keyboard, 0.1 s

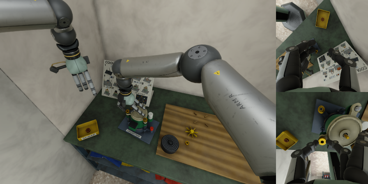R -62 588 433, -1 100 0, 99 1 -16, 19, tips 0 -18 145, 23 99 133, 0 19 147, -23 99 132. L -259 394 446, 0 100 0, -51 0 86, 35, tips 0 27 145, 23 -26 146, 0 -26 146, -23 -103 129. Base. Head -1 45. Camera 1618, 0 71 70, 100 0 0

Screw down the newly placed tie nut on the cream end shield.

R> e12 x15 middle 0 -1 1
